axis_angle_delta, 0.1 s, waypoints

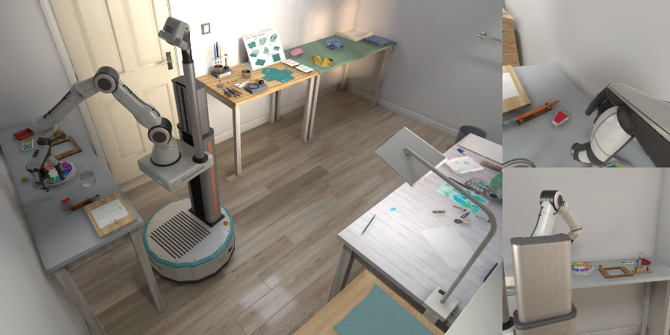R 579 -227 89, -6 24 -97, 94 33 3, 49, tips 21 18 176, 21 114 178, 9 62 105, -14 57 94, -30 55 85. Base. Camera 835 1329 1196, -58 -51 -64, -66 75 0

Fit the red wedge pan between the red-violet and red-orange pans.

position: 0.3 3.1 -0.7; rotation: 0.83 0.19 -0.52 16.7; gripper: 4.8; thumb: 0.0 0.0 0.0; index: 0.0 0.0 0.0; middle: 0.0 0.0 0.0; ring: 0.0 -0.1 -0.1; little: 0.0 0.0 0.0
base: 0.0 0.1 0.0
